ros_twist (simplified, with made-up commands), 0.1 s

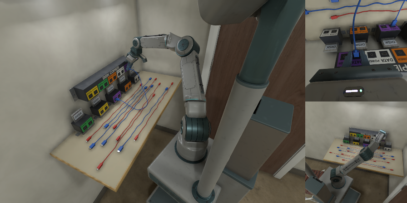R 708 -205 202, 49 13 -86, -26 97 0, 25. Base. Camera -93 442 676, 52 -58 -62, -77 -64 -4

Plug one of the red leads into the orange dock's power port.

twist: {linear: {x: -0.035, y: -0.011, z: 0.029}, angular: {x: 0.00, y: 0.00, z: 0.00}}
gripper: {position: 0.025}
cmd_vel: {linear: {x: 0.000, y: 0.000}, angular: {z: 0.00}}
